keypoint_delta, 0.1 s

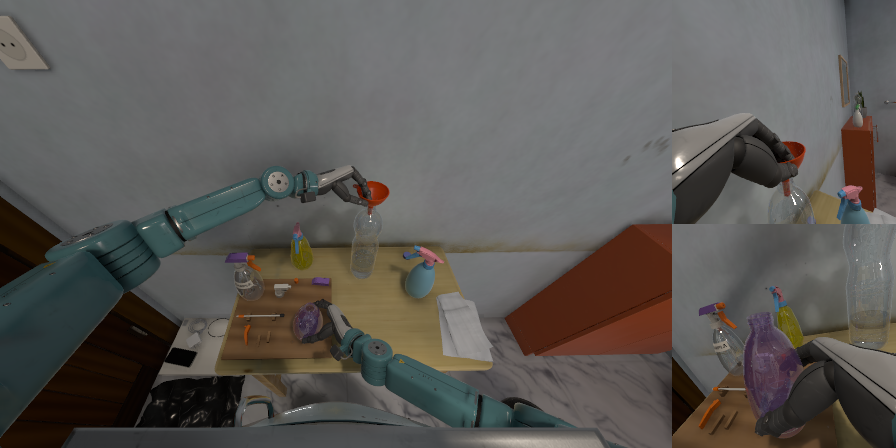R -77 652 242, -84 53 6, 7 0 100, 71, tips 14 1 125, 22 87 126, 4 88 126. L 73 359 433, 72 68 -10, -51 42 -75, 0, tips 16 -39 124, 20 -52 125, 4 -53 125. Base. Head 0 46. Camera 742, 0 72 70, 100 0 0

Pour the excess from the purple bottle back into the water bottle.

R500500500501499515499499485t501518501i500490499m500495499 L500500500t501486495i500508497m501506498 B500500500
